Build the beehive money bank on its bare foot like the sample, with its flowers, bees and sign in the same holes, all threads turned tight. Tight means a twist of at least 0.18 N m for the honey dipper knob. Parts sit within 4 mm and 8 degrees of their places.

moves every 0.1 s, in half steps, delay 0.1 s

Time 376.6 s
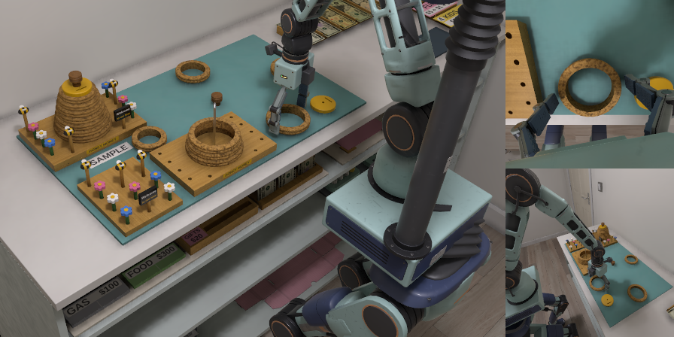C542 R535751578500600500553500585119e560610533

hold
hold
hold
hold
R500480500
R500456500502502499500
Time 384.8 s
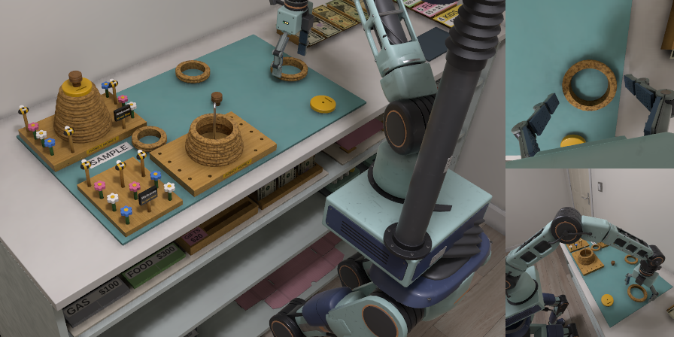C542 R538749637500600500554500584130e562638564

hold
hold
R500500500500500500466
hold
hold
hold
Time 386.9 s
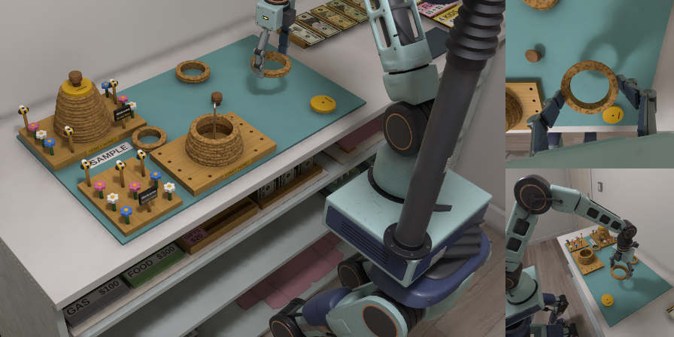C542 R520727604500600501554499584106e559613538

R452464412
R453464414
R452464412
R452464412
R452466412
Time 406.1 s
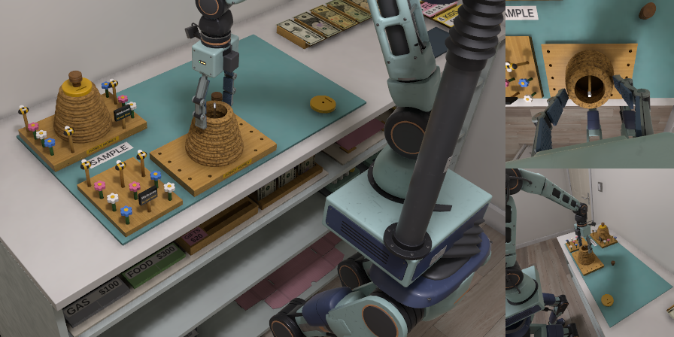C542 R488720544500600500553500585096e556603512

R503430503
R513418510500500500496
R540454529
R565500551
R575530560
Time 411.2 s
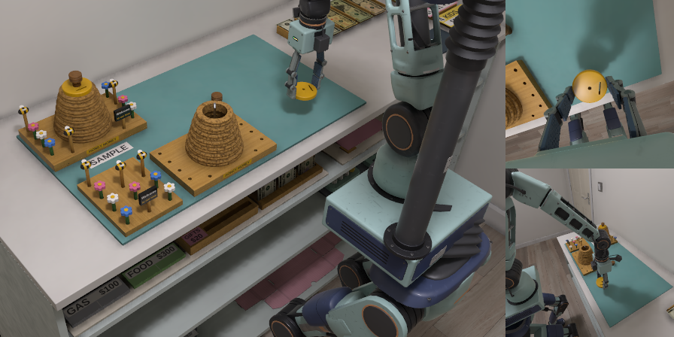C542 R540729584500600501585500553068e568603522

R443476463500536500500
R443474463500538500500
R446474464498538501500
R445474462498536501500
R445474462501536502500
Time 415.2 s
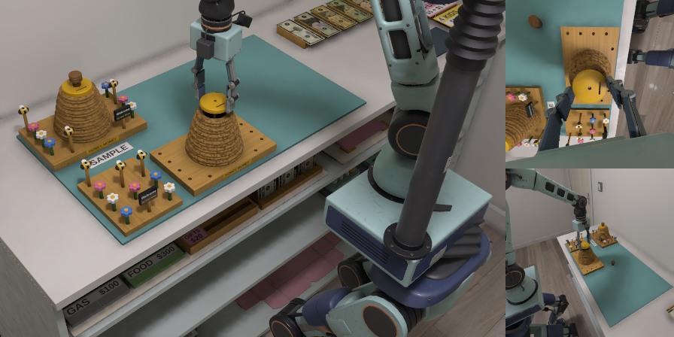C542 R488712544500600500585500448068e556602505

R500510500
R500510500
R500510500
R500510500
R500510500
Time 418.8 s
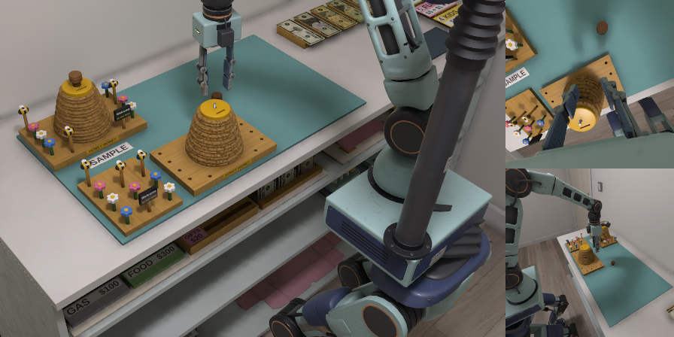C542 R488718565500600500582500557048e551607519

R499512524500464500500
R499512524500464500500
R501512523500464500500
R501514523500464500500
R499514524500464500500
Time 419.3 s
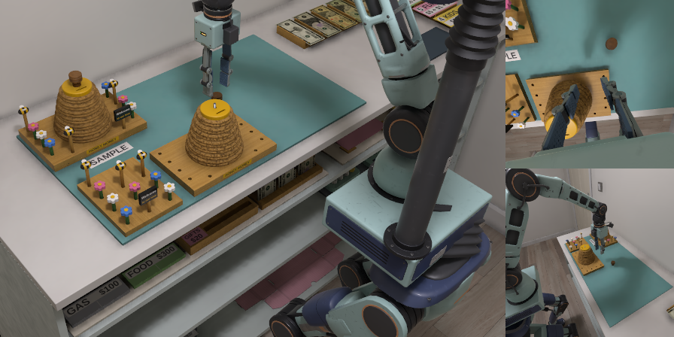C542 R488721572500600500557500582048e550610525

R499512524502464499500
R501512523502462499500
R499514524501464502500
R499514524501464502500
R501514523500464500500
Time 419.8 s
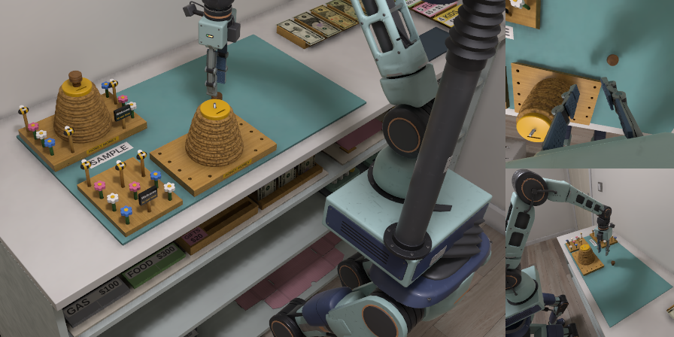C542 R488725578500600500526500597048e550614531

R499512524500464500500
R499512524500464500500
R501514523500464500500
R499512524500464500500
R501512523500464500500
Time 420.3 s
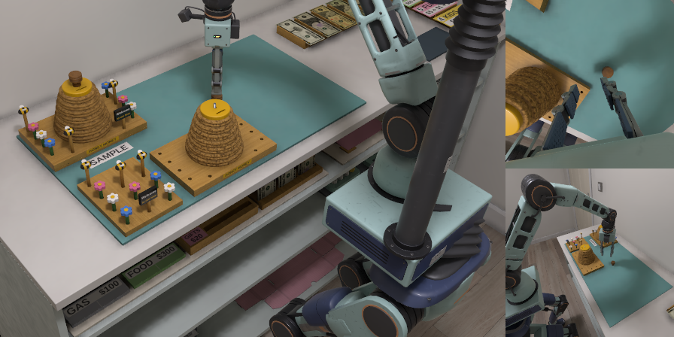C542 R488728585500600500491500600048e549618537

R499512522501464502500
R501514523500466500500
R499514524500464500500
R501514523500464500500
R501512523501464502500
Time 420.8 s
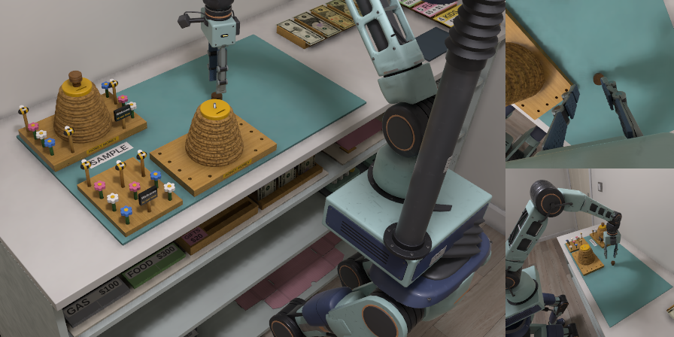C542 R488732591500600499458501591048e550622544

R499512524503464501500
R499512518502464499500
R499510513500466500500
R501518513500478500500
R501526513
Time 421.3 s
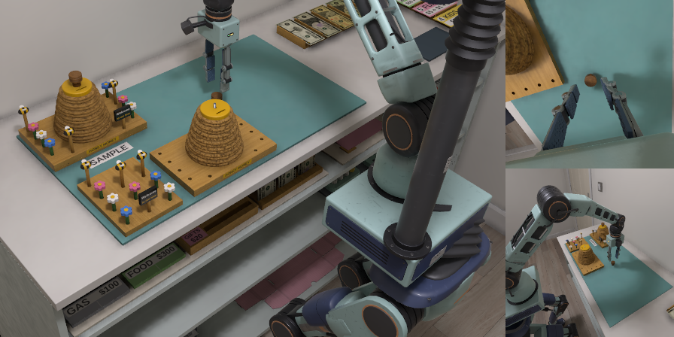C542 R488735596500600500433500574048e550626548

R499520507500498500500
hold
hold
hold
R500510496
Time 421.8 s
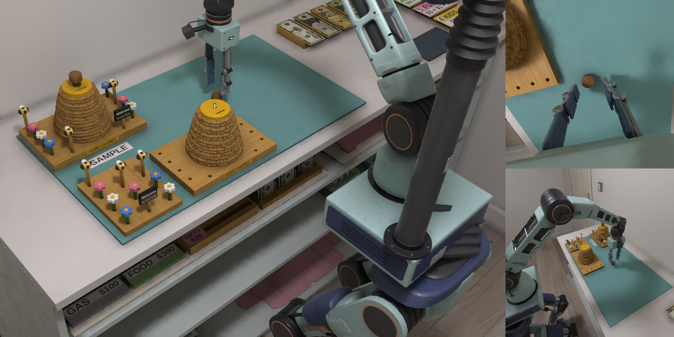C542 R488738597500600500432500574048e550628550

R501520491
R500528494
R499528498
R501528497
R499522498
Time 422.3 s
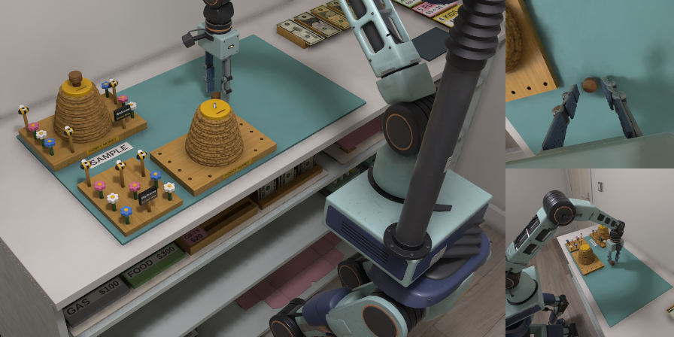C542 R488745596500600500432500574048e548630551

R500512500
hold
hold
R500500500500500500469
hold
hold
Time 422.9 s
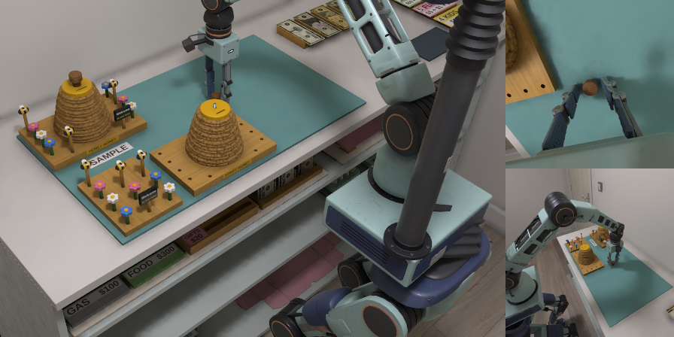C542 R488746596500600500432500574044e548631551

hold
hold
hold
hold
hold
R500478500
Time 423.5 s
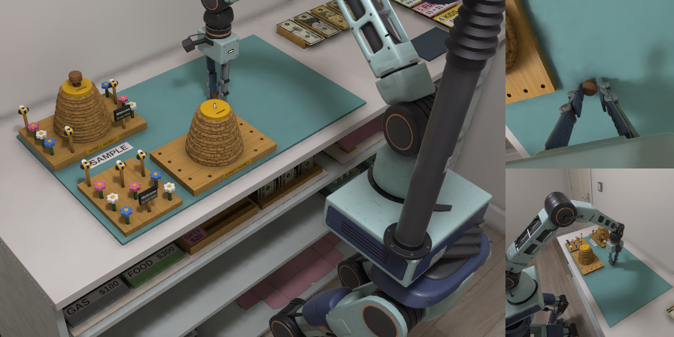C542 R488746596500600500432500574028e548631551

R500452500
R499422498
R500408494
R500416480500492500500
R502438469500482500500
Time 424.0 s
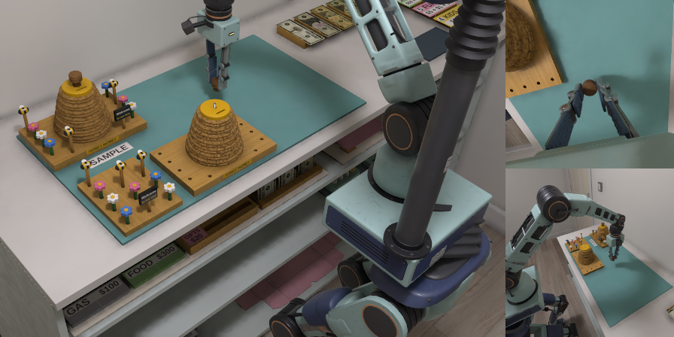C542 R488729595500600500432500573028e553622545

R501460467500474500500
R501474467500466500500
R502480462499464498500
R501480456499464498500
R500478452498462501500
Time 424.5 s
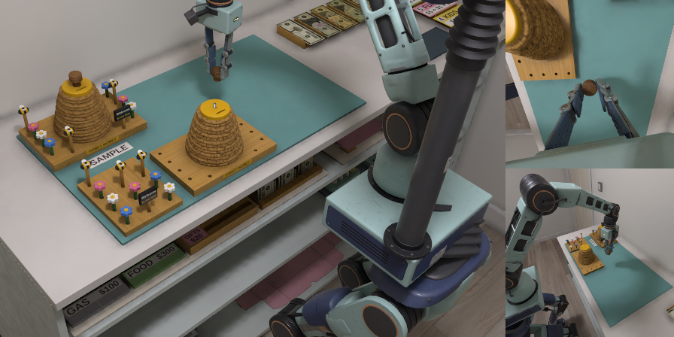C542 R489719585500600501414500551028e557615539

R501478452498462501500
R501478452500464500500
R501480452500464500500
R503480451499462498500
R502478454499464498500
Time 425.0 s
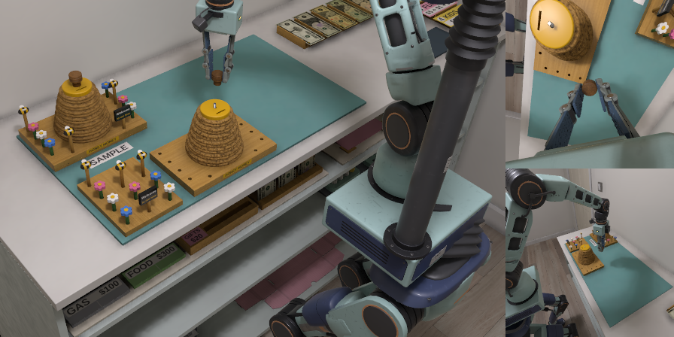C542 R489714572499600501402499518028e561610533

R501478452498464501500
R501478452498462501500
R502480454500464500500
R501480452499464498500
R501478452499464498500
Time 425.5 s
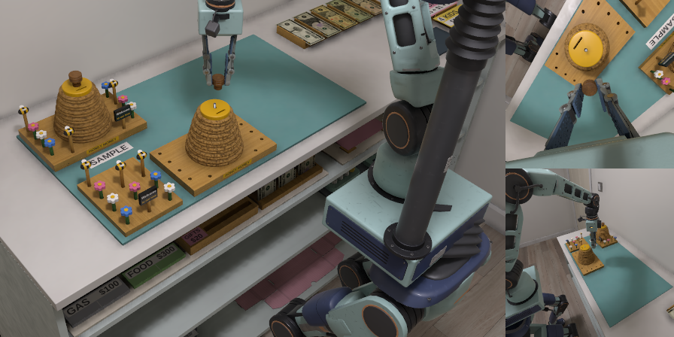C542 R490708559499600500401500483028e566605526

R502478454500464500500
R502480454498464501500
R502480454497464499500
R501484461500464500500
R500494470500468500500
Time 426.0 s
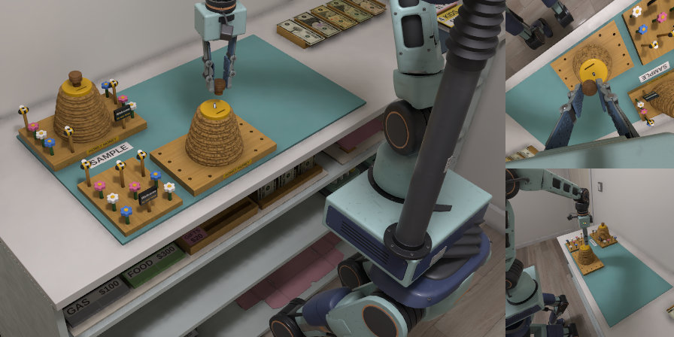C542 R490702546500600500413500450028e569602520

R501514478500482500500
R500530485
R499524492498500501500
hold
R500500500
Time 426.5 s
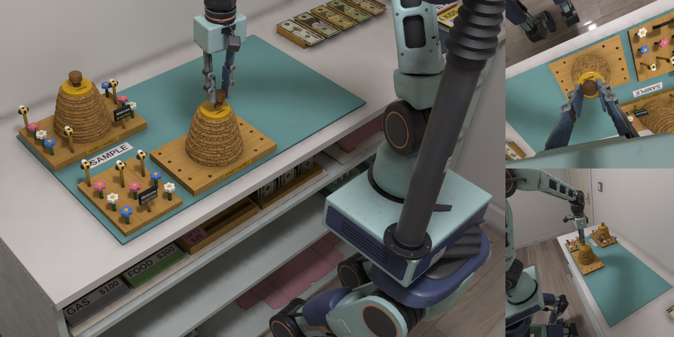C542 R490706541500600500420500440028e569602520

hold
hold
R497502503
R496502506
R495502509
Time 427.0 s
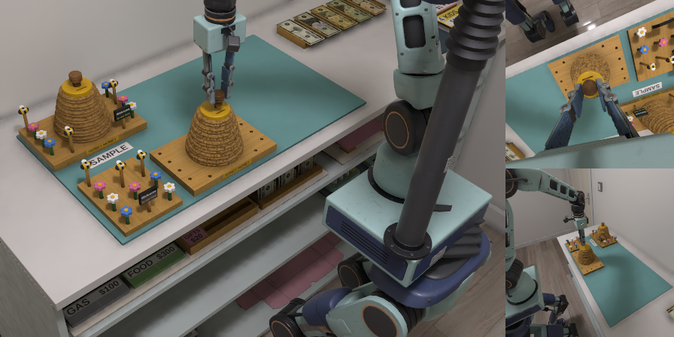C542 R490706542500600499420499440028e568602521

R495500509
R493500509
R494502507
R495506504
R499508503
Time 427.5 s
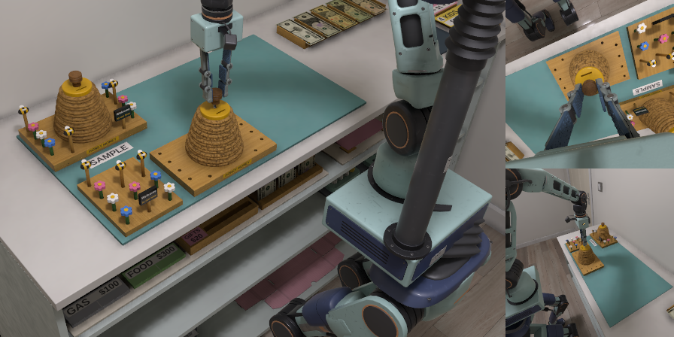C542 R488707544500600499420499440028e567603523

R501510502
R500510500
R500510500
R500510500
hold
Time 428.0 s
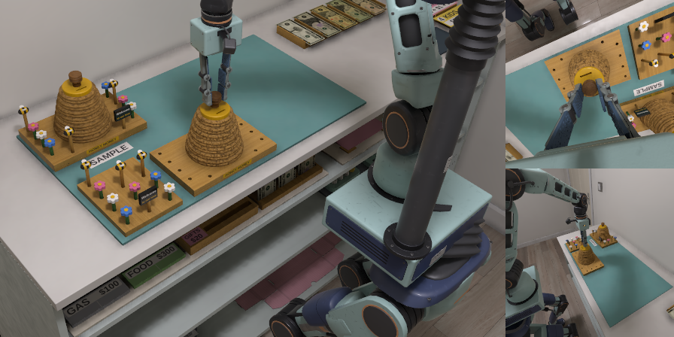C542 R488710544500600499420499440028e566604524

hold
R500502500500544500500
R500502500500590500500
R500502500499606498500
R500502500499608498500
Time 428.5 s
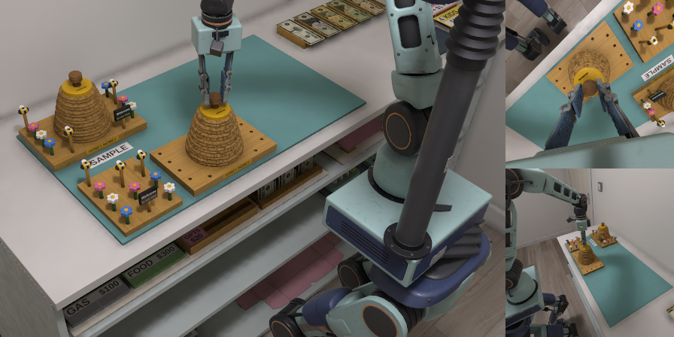C542 R488710544500600500401500489028e565603521

R500502500500608500500
R500502500499608498500
R500502500499610498500
R500502500499604498500
R500502500499578498500
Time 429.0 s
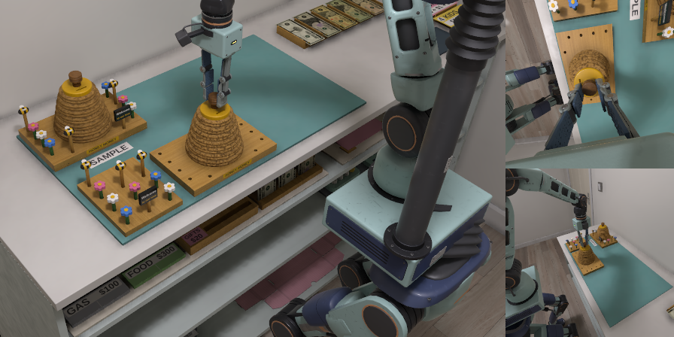C542 R488710544500600500437500578028e563602516

R500500500500550500500
R500500500500538500500
R500500500499536498500
R500500500499536498500
R500500500498540501500
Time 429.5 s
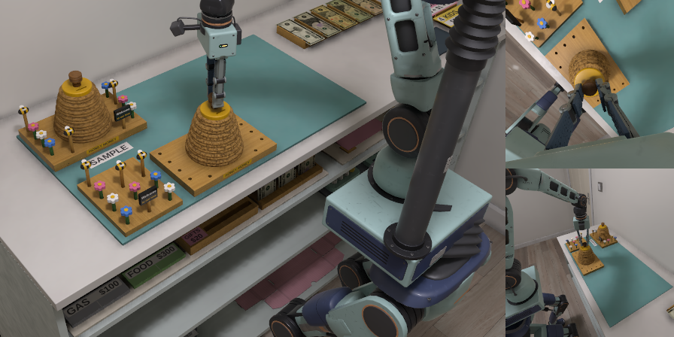C542 R488710544500600500473500596028e562602515

R500500500498564501500
R500500500497586499500
R498500501497576499500
R498500501497550499500
R501500502498538501500
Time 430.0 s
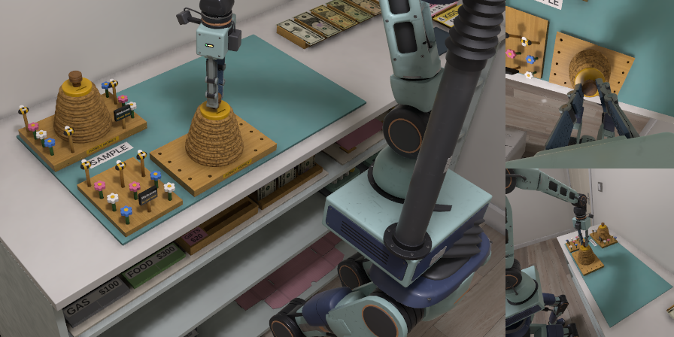C542 R488710544500600500533500595028e561602513

R501500502498536501500
R501500502500536500500
R501500502500540500500
R499500503500564500500
R499500503500586500500
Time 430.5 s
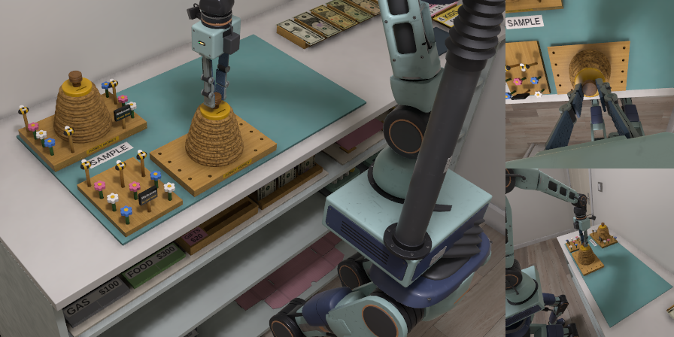C542 R488710544500600500569500572028e560602511

R499500503500576500500
R501500502500552500500
R501500502500538500500
R501500502500536500500
R501500502500536500500
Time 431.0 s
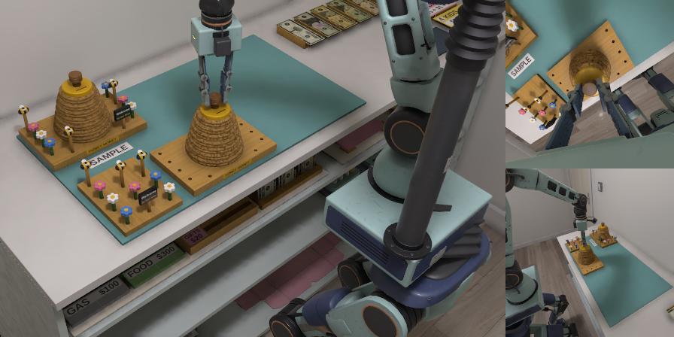C542 R488710544500600499596500529028e560601510

R501500502500540500500
R501500502500564500500
R501500502500592500500
R501500502499604498500
R501500502499600498500
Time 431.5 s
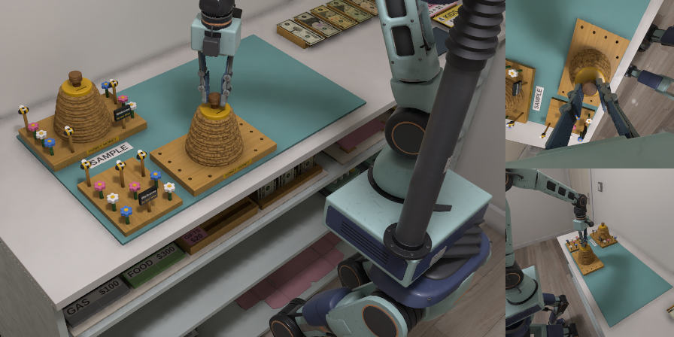C542 R488710544500600499592500462028e559601508

R501500502499580498500
R501500502499552498500
R501500502499538498500
R501500502499536498500
R501500502499536498500
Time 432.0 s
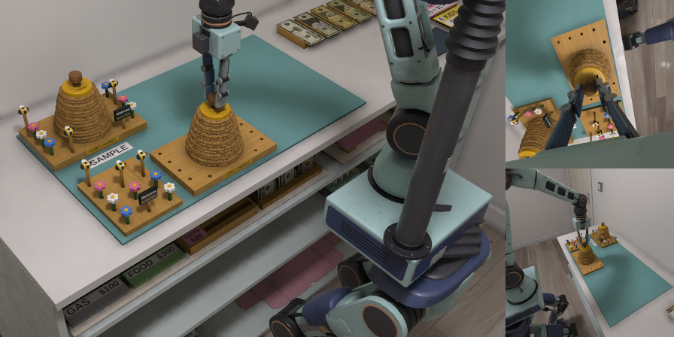C542 R488710544499600499560500420028e558601507

R501500502499540498500
R501500502499564498500
R501500502499592498500
R501500502499606498500
R501500502499600498500
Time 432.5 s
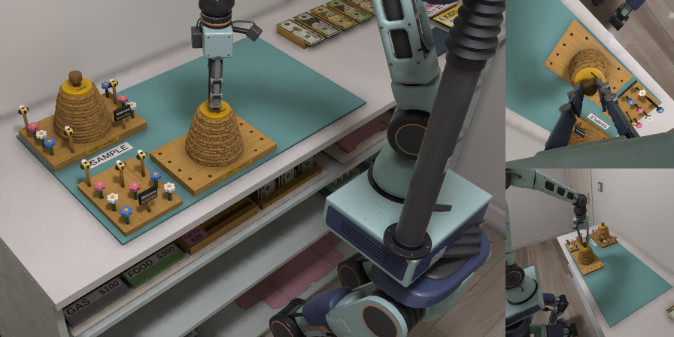C542 R488710544500600500496500400028e557602505

R501500502499562498500
R501500502500524500500
hold
hold
R501500502500498500511
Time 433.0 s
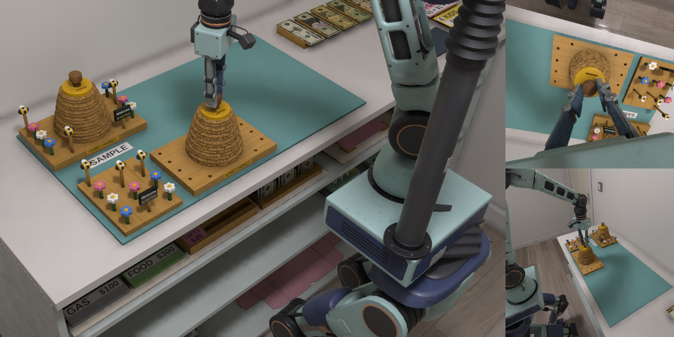C542 R488710544500600500467500405028e556602504

hold
hold
hold
R499502498500492500500
R499500498500458500500
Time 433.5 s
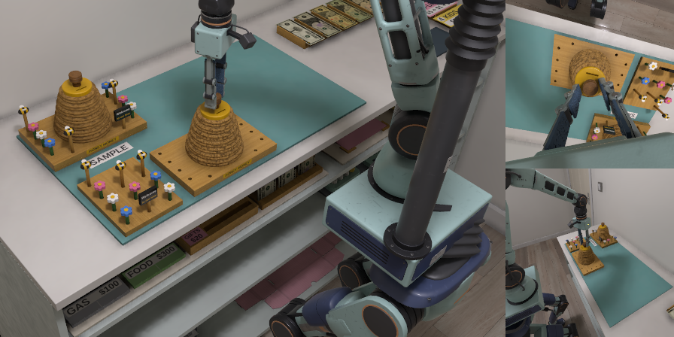C542 R488710544500600500470500405040e556602504

R500500500500420500500
R500500500500402500500
R500500500500398500500
R502500499501396502500
R502500499501396502500
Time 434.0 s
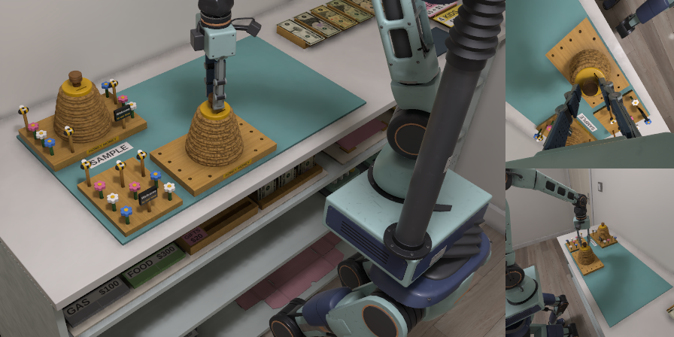C542 R488710544500600500554500416040e558601506

R500500500500398500500
R498500501500400500500
R500500500500396500500
R502500499500398500500
R500500500500398500500
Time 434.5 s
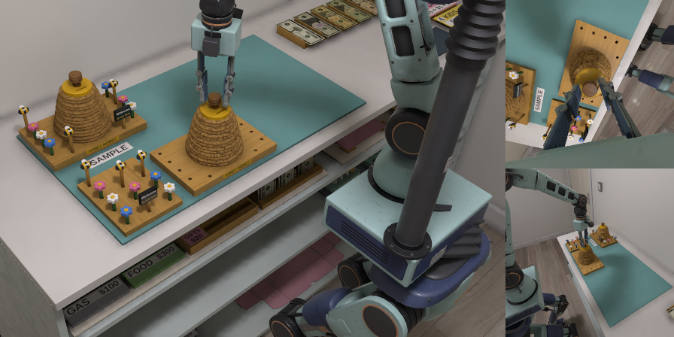C542 R488710544500600500600500496040e559601509

R500500500500396500500
R500500500500398500500e509502516
R500500500500396500500
R500500500500398500500
R500500500500398500500
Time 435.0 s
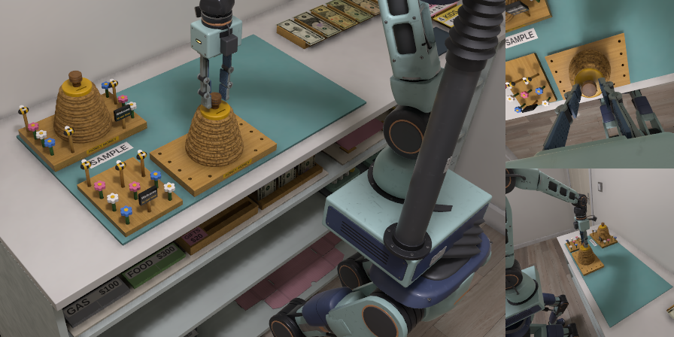C542 R488710544500600500560500580040e561602512

R500500500500396500500
R500500500500398500500
R500500500501396502500
R500500500501396502500
R500500500500398500500
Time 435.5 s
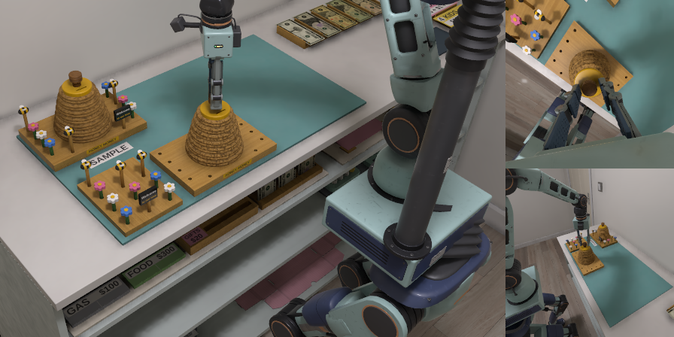C542 R488710544499600500467500595040e562602515

R500500500500398500500
R500500500500398500500
R500500500500396500500
R500500500500396500500
R500500500501398502500
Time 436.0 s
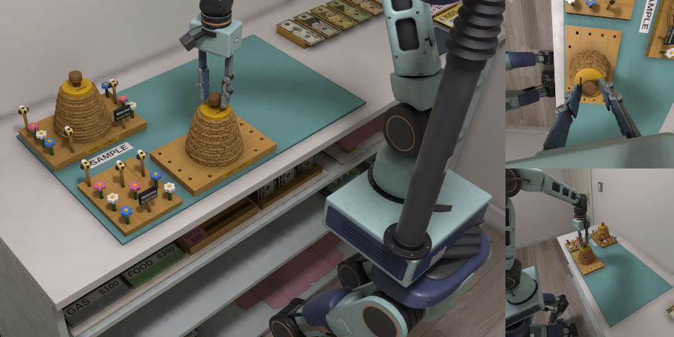C542 R488710544500600499404500527040e564603519

R500500500501398502500
R500500500500396500500
R500500500500396500500
R500500500501398502500
R500502500501396502500e512506528
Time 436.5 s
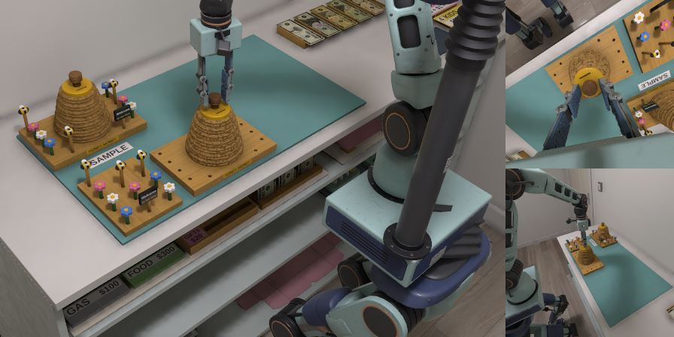C542 R488710544500600500423500436040e566604524

R500500500500406500500
R500500500500442500500
R499500498500480500500
R499500498500496500500
R500500500500500500478
